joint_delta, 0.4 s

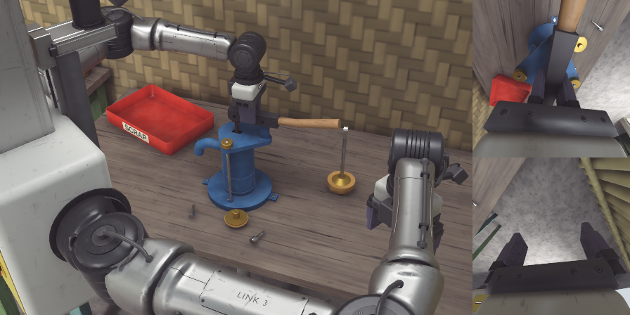R joints 103 71 -93 109 97 -97 39, 461 -401 357, 0 0 -100, 0 -100 0, 94. L joints 91 33 -95 88 91 -85 -4, 583 160 258, 0 0 -100, -86 -51 0, 22. Torso joints 317. Base. Camera -156 -812 1083, 46 64 -62, 80 -60 -4

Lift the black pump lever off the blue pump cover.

R500500500500500500500500 L531509520498525458499490 B500500500
